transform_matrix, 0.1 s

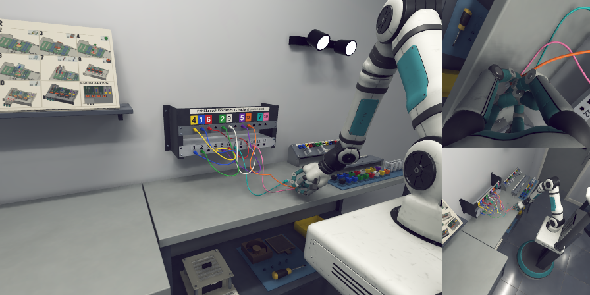R 553 -132 891, 58 25 -78, 81 -30 50, 7, tips 0 0 137, -15 5 113, 7 13 142, -5 19 144, 21 8 89. Base. Camera -106 509 1308, 88 -40 -27, -41 -91 2
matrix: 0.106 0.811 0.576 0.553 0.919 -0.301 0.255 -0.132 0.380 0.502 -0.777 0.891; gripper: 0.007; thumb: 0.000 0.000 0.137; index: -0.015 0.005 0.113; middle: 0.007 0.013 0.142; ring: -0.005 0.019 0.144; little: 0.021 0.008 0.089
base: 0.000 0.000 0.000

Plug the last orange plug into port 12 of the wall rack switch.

matrix: 0.106 0.811 0.575 0.553 0.919 -0.301 0.255 -0.131 0.380 0.501 -0.777 0.898; gripper: 0.000; thumb: 0.000 0.018 0.118; index: -0.019 0.006 0.107; middle: -0.002 -0.003 0.129; ring: -0.002 0.001 0.134; little: 0.020 0.006 0.093
